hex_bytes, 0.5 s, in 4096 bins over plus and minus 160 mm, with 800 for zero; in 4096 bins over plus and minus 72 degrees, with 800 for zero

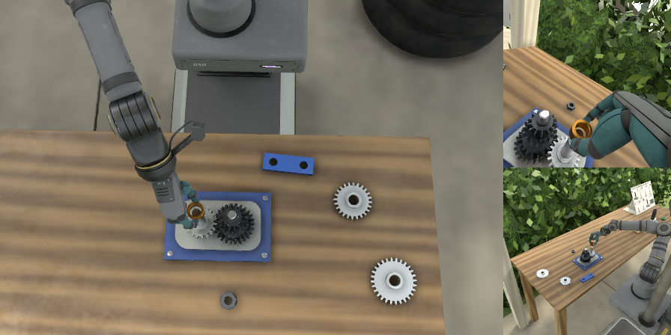R -101 890 184, 34 94 -1, -1 -1 -100, 15, tips 12 20 104, 13 57 105, 5 38 52. Base. Camera 1035, 0 96 28, 100 0 0

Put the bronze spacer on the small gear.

7B38018E6800800800FEF800800800800800800800800800800800800
